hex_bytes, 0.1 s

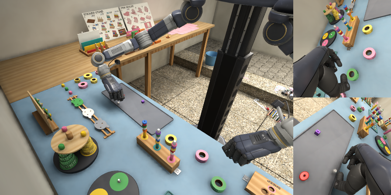R -158 601 748, 2 100 -2, 69 -3 -72, 13, tips 18 27 107, 17 67 108, 7 44 74, -10 40 66, -22 39 59. L 297 501 320, -2 100 0, 99 2 -11, 11, tips 18 -29 106, 17 -65 108, 7 -44 74, -10 -40 66, -22 -39 60. Base. Camera 1444, 0 62 79, 100 0 0

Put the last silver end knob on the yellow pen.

8097F4888800800800DC1800800800800800800800800800800800800800800800800800800800800800E31800800800800800800800800800800800800800800800800800800
